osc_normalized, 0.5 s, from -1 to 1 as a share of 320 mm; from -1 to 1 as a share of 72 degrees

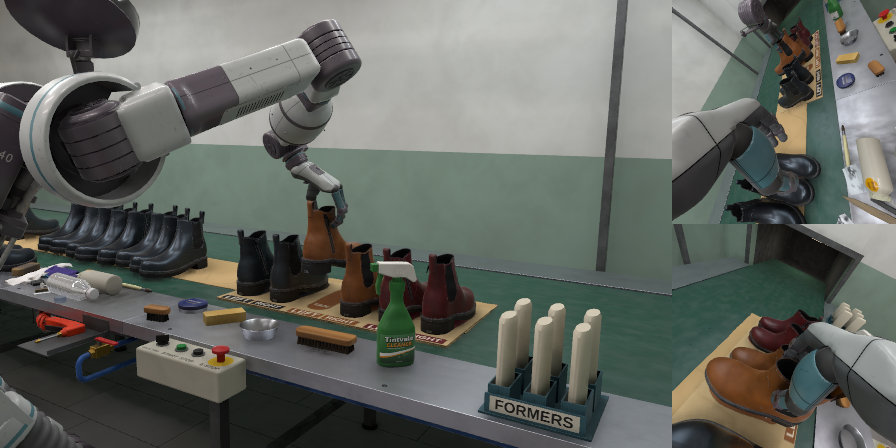R 780 -64 994, 17 7 -98, 23 -97 -3, 41, tips 23 27 153, 31 88 154, 5 90 153. L 445 539 1061, 20 17 -96, -67 74 -1, 60, tips 21 -17 153, 30 -98 155, 6 -98 154. Base. Camera -404 -1236 1253, 71 68 -16, 69 -72 1

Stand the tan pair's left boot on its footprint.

[-0.001, -0.001, -0.083, 0.000, 0.000, 0.000, 0.55, 0.000, 0.000, 0.000, -0.003, -0.001, 0.000, 0.000, 0.000, 0.000, 0.000, 0.000, 0.000, 0.000, 0.000, 0.000, -0.01, 0.000, 0.000, 0.000, 0.000, 0.000, 0.000, 0.000, 0.000, 0.000, 0.000, 0.000, 0.000]
